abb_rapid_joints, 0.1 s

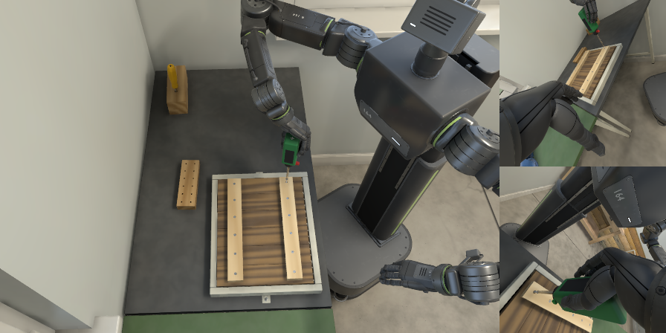R joints 101 60 -107 131 123 -60 -90, 325 -118 1010, 21 20 -96, -79 61 -4, 35, tips 20 3 104, 20 50 107, 2 50 108, -12 47 103, -26 46 93. L joints 117 108 -113 128 109 -68 -42, 332 342 1018, 0 0 -100, -50 87 0, 81, tips 13 10 103, 18 -89 104, 3 -90 105, -11 -90 102, -24 -88 86. Torso joints 745. Base. Camera 808 406 1993, -28 -46 -84, -85 53 0
T_ROB_R: MoveAbsJ [101.3,60.5,-106.6,131.0,123.1,-59.8,-90.5], vmax, fine, tool0;
T_ROB_R: g_MoveTo 34.9;
T_ROB_R: Set_thumb [19.9,2.8,104.2];
T_ROB_R: Set_index [20.1,50.2,107.4];
T_ROB_R: Set_middle [1.6,50.4,108.0];
T_ROB_R: Set_ring [-12.3,47.5,102.7];
T_ROB_R: Set_little [-25.6,45.6,92.6];
T_ROB_L: MoveAbsJ [116.7,108.4,-113.4,128.1,109.1,-67.9,-42.3], vmax, fine, tool0;
T_ROB_L: g_MoveTo 80.6;
T_ROB_L: Set_thumb [12.7,10.4,103.3];
T_ROB_L: Set_index [17.7,-89.1,104.2];
T_ROB_L: Set_middle [3.3,-89.5,105.2];
T_ROB_L: Set_ring [-10.5,-90.1,102.1];
T_ROB_L: Set_little [-23.7,-87.9,85.7];
Set_torso [745.4];
Set_base [0.0,0.0,0.0];

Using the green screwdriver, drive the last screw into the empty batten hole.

T_ROB_R: MoveAbsJ [100.1,60.6,-107.3,131.2,121.5,-58.8,-90.7], vmax, fine, tool0;
T_ROB_R: g_MoveTo 20.2;
T_ROB_R: Set_thumb [14.9,20.7,102.2];
T_ROB_R: Set_index [18.1,39.9,103.9];
T_ROB_R: Set_middle [2.8,45.9,106.2];
T_ROB_R: Set_ring [-10.1,38.4,98.6];
T_ROB_R: Set_little [-23.5,43.8,92.0];
Set_base [0.0,0.2,0.0];
